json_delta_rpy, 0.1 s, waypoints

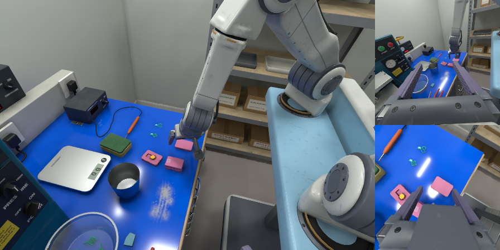R 624 -85 818, 23 -42 -88, -90 -45 -2, 77. L 494 327 1081, 57 -79 -23, -82 -55 -13, 80. Camera 533 380 1344, 12 -72 -69, -97 -23 7

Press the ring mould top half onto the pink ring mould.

{"right": {"position": {"x": -1.6, "y": -10.1, "z": -9.5}, "rotation": {"roll": 4.1, "pitch": 2.5, "yaw": -15.4}, "grip": 1.00}, "left": {"position": {"x": -0.1, "y": -0.1, "z": 0.1}}}
